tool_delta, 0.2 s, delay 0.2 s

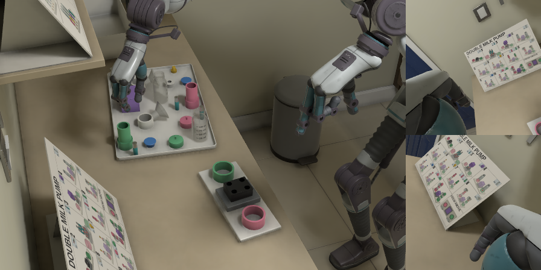R -211 1013 1381, 1 100 1, -58 2 -81, 14, tips 22 33 153, 23 80 154, 8 54 93. L 248 800 1023, 0 100 0, 87 0 50, 83, tips 22 14 152, 22 -126 154, 8 -54 93. Base. Camera 1213, -1 64 77, 100 1 0

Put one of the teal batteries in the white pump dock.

R495504521499499499499t500501501i499502501m500500500 L500501500500500500501t500500500i500496498m500500500 B500500500
